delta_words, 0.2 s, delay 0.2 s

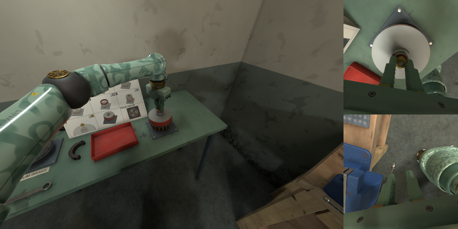R 496 329 -54, 1 100 -1, -56 0 -83, 21. L -62 350 471, 0 100 0, 82 0 -58, 18. Base. Camera 483, 0 64 77, 100 0 0

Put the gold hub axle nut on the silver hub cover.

R right 0 L down 3 near 1 cw 52 close 18 B500500500
